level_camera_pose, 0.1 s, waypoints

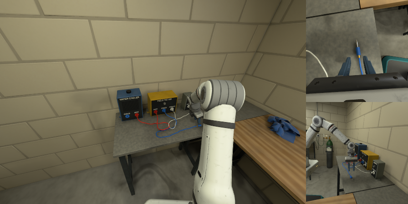R 351 559 598, 36 93 8, 20 0 -98, 34. Base. Camera 1488, 0 54 84, 100 0 0
R588640399536593508520500402034 B500500500

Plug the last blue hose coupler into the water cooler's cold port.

R591645399536593508521500402034 B499500500
